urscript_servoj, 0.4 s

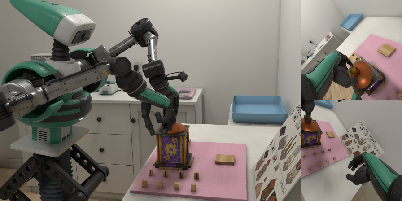R joints 104 80 -80 120 93 -67 11, 465 -248 261, 0 1 -100, 86 51 1, 16, tips 15 31 125, 24 62 125, 6 63 126, -10 40 66, -22 39 60. L joints 131 18 -118 106 101 -101 153, 438 92 204, 0 0 -100, -23 -97 0, 26, tips 15 -18 125, 15 -75 125, 6 -43 74, -10 -40 66, -21 -39 59. Torso joints 242. Base. Camera 700 -1192 585, -25 94 -24, 97 25 -4
servoj([1.8090, 1.3981, -1.3932, 2.0990, 1.6181, -1.1646, 0.1947]) # right
rq_move(212) # right
set_thumb([0.015, 0.031, 0.125]) # right
set_index([0.024, 0.062, 0.125]) # right
set_middle([0.006, 0.063, 0.126]) # right
set_ring([-0.010, 0.040, 0.066]) # right
set_little([-0.022, 0.039, 0.060]) # right
servoj([2.2877, 0.3134, -2.0510, 1.8517, 1.7689, -1.7628, 2.6730]) # left
rq_move(186) # left
set_thumb([0.015, -0.018, 0.125]) # left
set_index([0.015, -0.075, 0.125]) # left
set_middle([0.006, -0.043, 0.074]) # left
set_ring([-0.010, -0.040, 0.066]) # left
set_little([-0.021, -0.039, 0.059]) # left
set_torso([0.242])
set_base([0.000, 0.000, 0.0000])

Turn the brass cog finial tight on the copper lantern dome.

rq_move(211) # right
set_ring([-0.010, 0.040, 0.065]) # right
set_little([-0.021, 0.039, 0.060]) # right
servoj([2.2888, 0.3157, -2.0502, 1.8512, 1.7838, -1.7718, 2.7108]) # left
rq_move(218) # left
set_thumb([0.015, -0.027, 0.125]) # left
set_index([0.015, -0.067, 0.125]) # left
set_middle([0.006, -0.044, 0.074]) # left
set_ring([-0.010, -0.041, 0.066]) # left
set_base([0.000, 0.000, -0.0001])
